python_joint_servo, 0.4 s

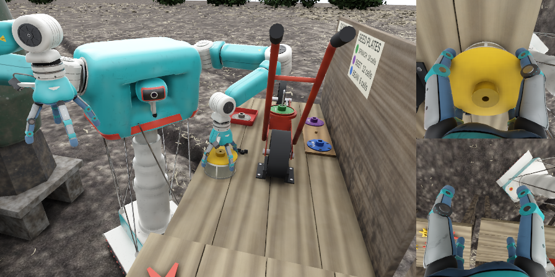R joints 91 99 -59 129 119 -98 -35, 318 -347 1017, 1 0 -100, 0 100 0, 126, tips 0 -73 123, 72 0 123, 0 72 123, -72 0 123. L joints 90 45 -96 122 -98 69 -1, 348 123 769, 0 0 -100, -13 -99 0, 126, tips 0 71 123, 70 0 123, 0 -71 123, -70 0 123. Torso joints 343. Base. Camera 965 -440 1302, -68 56 -47, 63 78 1
right.servo_j([1.591, 1.729, -1.037, 2.259, 2.068, -1.702, -0.614])
right.gripper.move(0.126)
right.move_thumb(0.000, -0.073, 0.123)
right.move_index(0.072, 0.000, 0.123)
right.move_middle(0.000, 0.072, 0.123)
right.move_ring(-0.072, 0.000, 0.123)
left.servo_j([1.579, 0.780, -1.667, 2.127, -1.716, 1.201, -0.018])
left.gripper.move(0.126)
left.move_thumb(0.000, 0.071, 0.123)
left.move_index(0.070, 0.000, 0.123)
left.move_middle(0.000, -0.071, 0.123)
left.move_ring(-0.070, 0.000, 0.123)
torso.move(0.343)
base.move(0.000, 0.000, 0.000)

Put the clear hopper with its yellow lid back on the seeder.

left.servo_j([1.581, 0.781, -1.665, 2.127, -1.713, 1.202, -0.019])
left.gripper.move(0.101)
left.move_thumb(0.000, 0.052, 0.127)
left.move_index(0.043, 0.000, 0.127)
left.move_middle(0.000, -0.042, 0.127)
left.move_ring(-0.043, 0.000, 0.127)
